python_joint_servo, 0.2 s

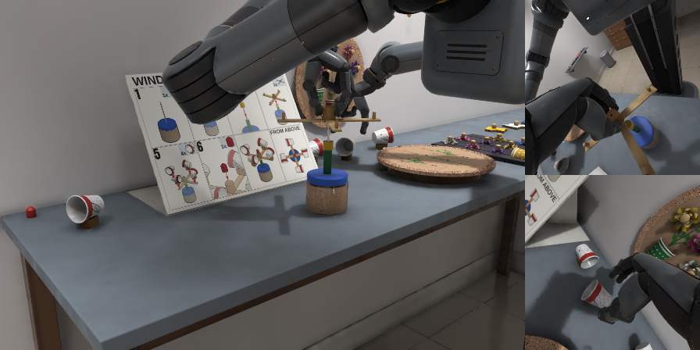R joints 45 62 -57 94 65 -43 12, 650 -237 88, 0 -1 -100, 86 51 -1, 64, tips 16 6 123, 27 87 125, 6 87 124, -13 40 66. L joints 35 48 -29 127 104 -97 -56, 378 79 207, -2 -2 -100, 65 76 -2, 18, tips 16 -30 123, 25 -65 125, 6 -63 124, -13 -42 57. Torso joints 669. Base. Camera -357 728 360, 80 -54 -28, -56 -83 -1
right.servo_j([0.777, 1.079, -0.999, 1.640, 1.136, -0.746, 0.210])
right.gripper.move(0.064)
right.move_thumb(0.016, 0.006, 0.123)
right.move_index(0.027, 0.087, 0.125)
right.move_middle(0.006, 0.087, 0.124)
right.move_ring(-0.013, 0.040, 0.066)
left.servo_j([0.607, 0.843, -0.506, 2.220, 1.820, -1.694, -0.981])
left.gripper.move(0.018)
left.move_thumb(0.016, -0.030, 0.123)
left.move_index(0.025, -0.065, 0.125)
left.move_middle(0.006, -0.063, 0.124)
left.move_ring(-0.013, -0.042, 0.057)
torso.move(0.669)
base.move(0.000, 0.000, 0.000)

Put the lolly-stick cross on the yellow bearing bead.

right.move_thumb(0.017, 0.006, 0.123)
right.move_index(0.027, 0.086, 0.125)
right.move_middle(0.006, 0.086, 0.124)
left.servo_j([0.602, 0.843, -0.510, 2.218, 1.813, -1.691, -0.987])
left.gripper.move(0.003)
left.move_thumb(0.017, -0.038, 0.121)
left.move_index(0.025, -0.059, 0.124)
left.move_middle(0.006, -0.061, 0.123)
